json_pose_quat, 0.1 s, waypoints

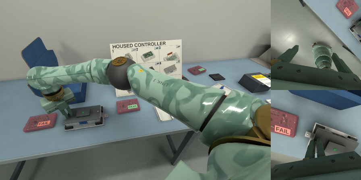R 610 -18 54, 0 -1 -100, 8 -100 1, 8. L 456 242 242, 0 0 -100, 0 -100 0, 110. Base. Head -39 41. Camera 158 -53 496, 58 -47 -66, -63 -78 0
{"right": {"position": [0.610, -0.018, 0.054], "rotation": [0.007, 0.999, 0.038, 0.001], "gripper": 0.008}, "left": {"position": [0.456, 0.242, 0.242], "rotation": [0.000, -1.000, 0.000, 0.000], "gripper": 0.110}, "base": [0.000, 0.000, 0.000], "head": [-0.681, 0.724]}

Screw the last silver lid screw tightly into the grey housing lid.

{"right": {"rotation": [0.004, 0.919, -0.395, 0.003], "gripper": 0.000}, "left": {"position": [0.455, 0.242, 0.242]}, "base": [0.000, 0.001, 0.000], "head": [-0.665, 0.719]}
